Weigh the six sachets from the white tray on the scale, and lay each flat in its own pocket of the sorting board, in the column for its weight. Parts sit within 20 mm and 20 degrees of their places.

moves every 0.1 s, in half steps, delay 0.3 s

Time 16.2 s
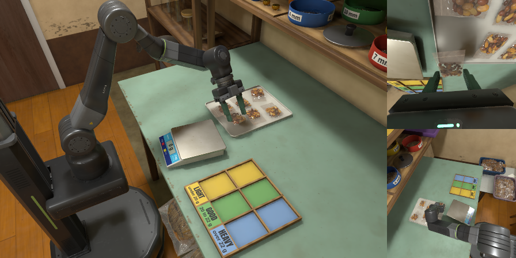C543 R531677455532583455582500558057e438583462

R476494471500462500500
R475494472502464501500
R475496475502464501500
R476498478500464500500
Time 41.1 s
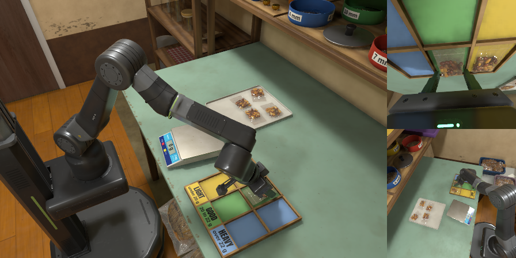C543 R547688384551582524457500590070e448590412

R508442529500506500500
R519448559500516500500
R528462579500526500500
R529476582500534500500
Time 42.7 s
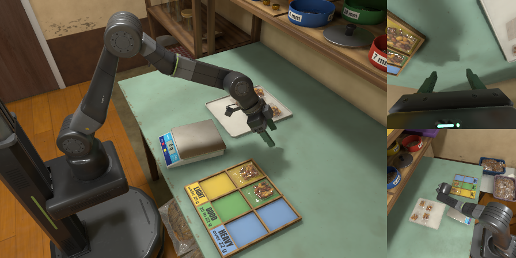C543 R559675427554583483530500595072e446585444

R493498560500538500500
R490500560500538500500
R488500564501538498500
R486500567500538500500
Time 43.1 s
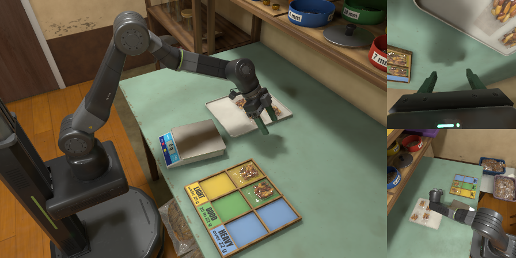C543 R559675440547582468557500582072e449588453

R483498572500538500500
R481500575500538500500
R478500576500534500500
R476504575500530500500
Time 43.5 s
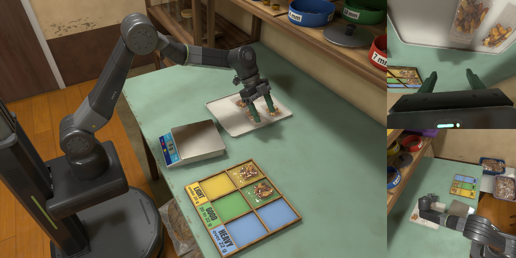C543 R557675454535582456578500562072e453594463

R480508565500520500500
R486514548500508500500
R490512527500502500500
R495506511
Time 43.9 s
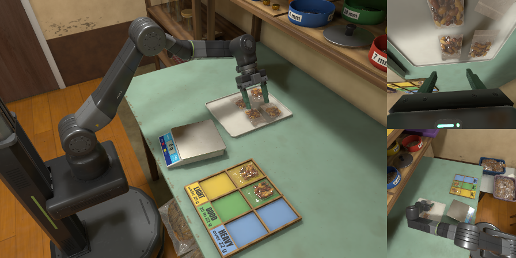C543 R552676471523582448592500539072e456602474

R499500502
hold
hold
hold
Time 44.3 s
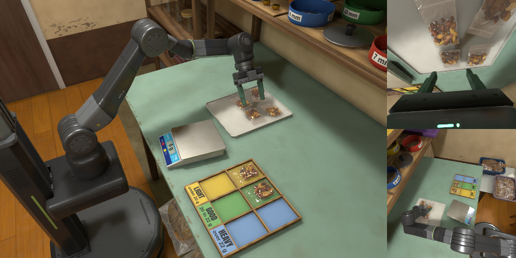C543 R551678479520582447593500536072e456605478

hold
R497498498
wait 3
R502516489500498500500
R505534482
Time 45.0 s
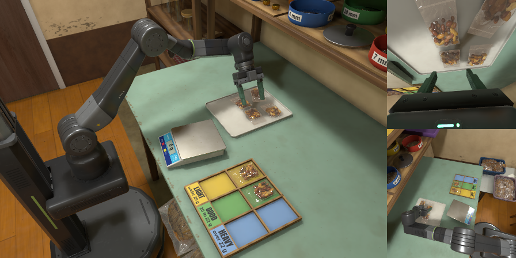C543 R550678479520582447593500536072e456604478

R503544483500498500500
R501542491
R498534496
R497526498
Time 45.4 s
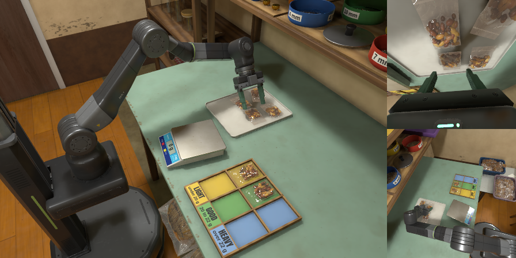C543 R551683476521582447593500537072e457605478

R498512499
hold
hold
R497498501500498500482
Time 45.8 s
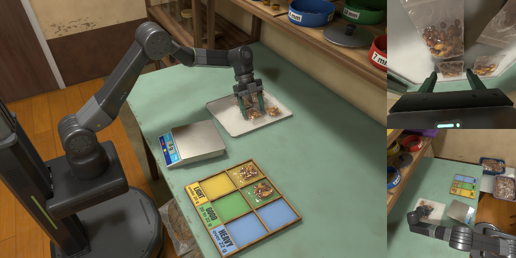C543 R551691476521582447593500537072e459607478

hold
hold
hold
R498484499
R499458497
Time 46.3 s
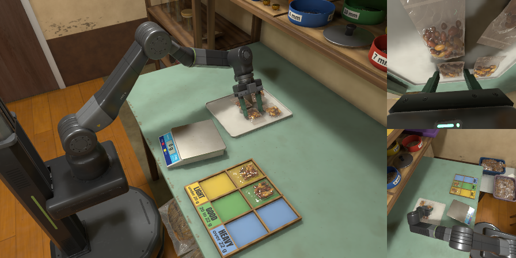C543 R551691476522582447592500538057e459607478

R493440489500492500500
R484434476500478500500
R475444465502468501500
R470462458502464501500
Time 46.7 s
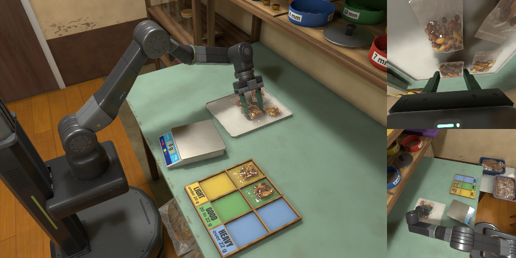C543 R551685475522582448592500539057e458606477

R468478454500464500500
R466486453500464500500
R466492457502464501500
R466496460502464501500
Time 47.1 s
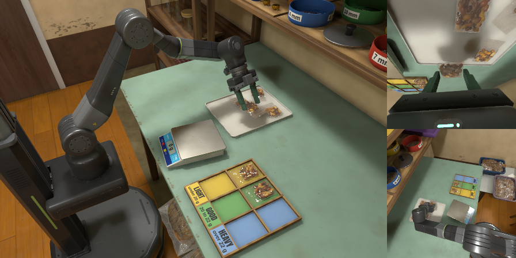C543 R546675467534583455580500560057e447592469

R467498463502462501500
R466498464500462500500
R465498469500464500500
R464500470502464501500
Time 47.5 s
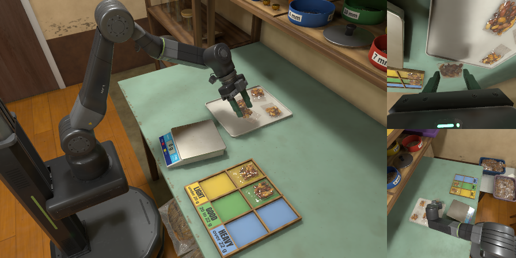C543 R539674458545583467560500580057e436581459

R463500472502464501500
R460498473499464502500
R459498474499464502500
R458498476500462500500
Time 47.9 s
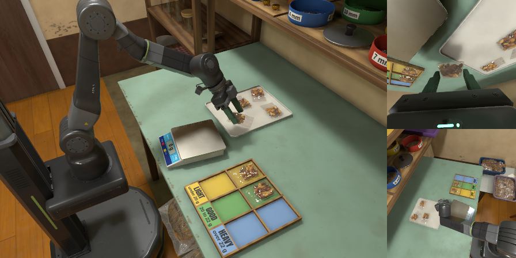C543 R531674451552583481534500594057e426575451

R456498477500464500500
R454498478501466503500
R455500481501466503500
R452500482499466502500
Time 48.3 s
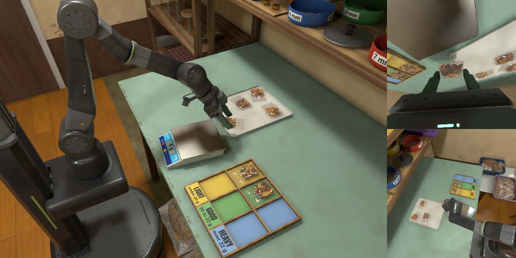C543 R522674445555583497506500600057e417571445

R445498482499464502500
R440498483499464502500
R431502485499468502500
R422506484499474502500
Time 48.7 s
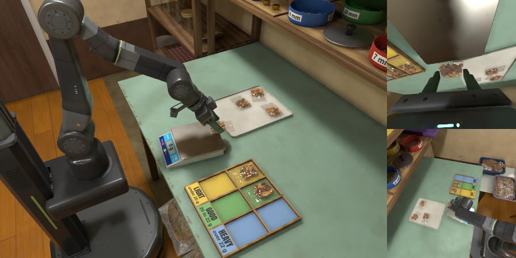C543 R512674441553584511480500598057e408568441

R425510484499482502500
R438520487
R458528492
R481530497
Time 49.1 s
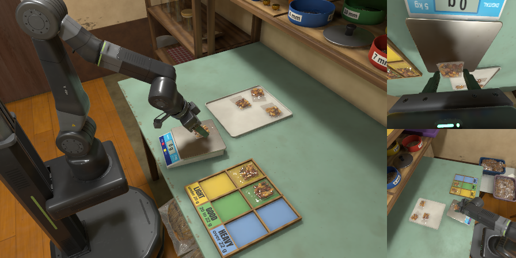C543 R496674437549584522459500591057e398566438

R494522498
R498510499
R500502500
hold
